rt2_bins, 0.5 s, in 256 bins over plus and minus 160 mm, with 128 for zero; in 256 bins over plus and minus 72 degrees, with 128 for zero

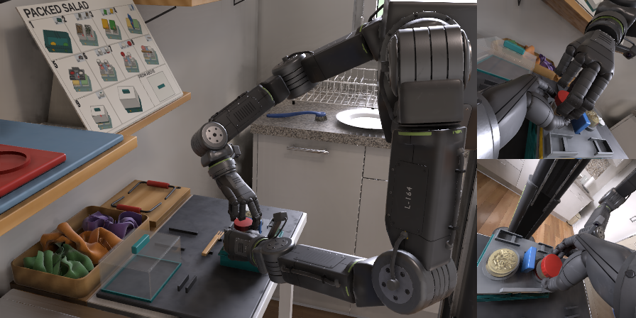R 391 -60 117, -1 0 -100, -85 52 1, 50, tips 13 8 104, 20 70 105, 5 71 105, -8 34 55, -18 33 50. L 392 -54 93, 11 -95 -31, -99 -11 0, 21, tips 14 -15 104, 14 -60 106, 5 -38 53, -9 -35 47, -18 -35 43. Base. Camera 159 960 684, 22 -90 -37, -97 -23 1

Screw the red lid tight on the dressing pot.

0 127 128 128 128 128 126 135 128 133 128 128 122 128 128 123 128 128 128 128 128 128 128 128 128 128 128 128 128 236 128 128 128 128 128 128 128 128 128 128 127 128 128 128 128 128 128 128
